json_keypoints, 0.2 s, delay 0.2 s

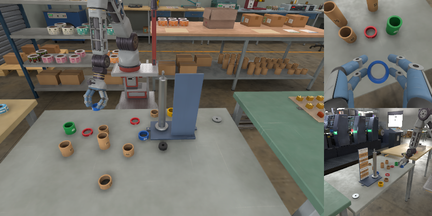R 772 -154 798, 51 -17 -85, -31 -95 0, 45, tips 18 -30 146, 18 31 146, -18 33 147, -18 -33 147. Base. Camera 1618 167 1368, -82 6 -57, 5 100 2
{"arm": {"points": [710.7, -134.0, 899.2, 781.8, -122.9, 797.7, 761.4, -184.8, 797.6], "thumb": [18.4, -30.4, 146.1], "index": [18.4, 30.7, 146.5], "middle": [-18.4, 32.9, 147.1], "ring": [-18.4, -32.8, 147.1]}, "base": [0.0, 0.0, 0.000]}

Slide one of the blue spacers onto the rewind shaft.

{"arm": {"points": [735.1, -80.6, 973.0, 804.1, -60.2, 871.5, 792.3, -124.4, 871.6], "thumb": [18.4, -30.7, 146.1], "index": [18.4, 30.6, 146.5], "middle": [-18.4, 27.5, 146.6], "ring": [-18.4, -27.2, 146.1]}, "base": [0.0, 0.1, 0.000]}
